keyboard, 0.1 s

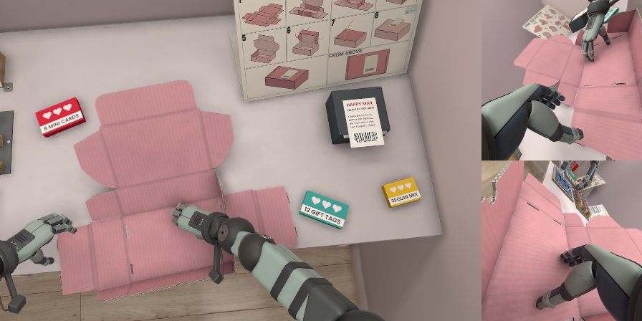R -97 972 106, -3 100 2, -90 -3 44, 80, tips 12 -7 104, 18 86 105, 3 84 106, -10 86 102. L -363 889 62, 16 98 -7, -50 3 -87, 60, tips 13 -3 105, 18 -76 106, 3 -76 105, -10 -76 102. Base. Camera 1785, 1 97 26, 100 -1 0

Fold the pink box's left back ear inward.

L> a2 f9 w9 k1 q4 l1
